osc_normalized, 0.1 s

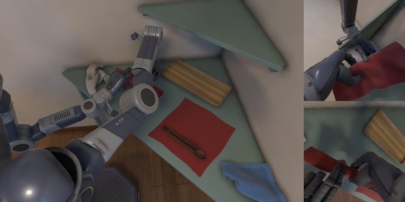R 555 36 122, -70 1 -71, 71 -1 -70, 17, tips 13 22 125, 25 53 126, 7 55 126, -10 43 56, -22 42 51. L 535 86 127, 87 -1 -50, -50 0 -87, 37, tips 15 -20 124, 23 -72 126, 6 -73 125, -10 -41 66, -21 -39 60. Base. Camera 158 -403 776, 42 42 -81, 66 -75 -5

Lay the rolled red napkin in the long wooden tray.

[0.000, 0.000, 0.000, 0.000, 0.000, 0.000, 0.96, 0.000, 0.000, 0.000, 0.000, 0.000, 0.000, 0.000, 0.000, 0.000, 0.000, 0.000, 0.000, 0.000, 0.000, 0.000, 0.000, 0.000, 0.000, 0.000, 0.000, 0.000, 0.38, 0.000, -0.010, 0.000, 0.000, 0.012, 0.000, 0.000, 0.010, 0.000, 0.000, 0.000, 0.000, 0.000, 0.000, 0.000, 0.000, 0.000, 0.000]
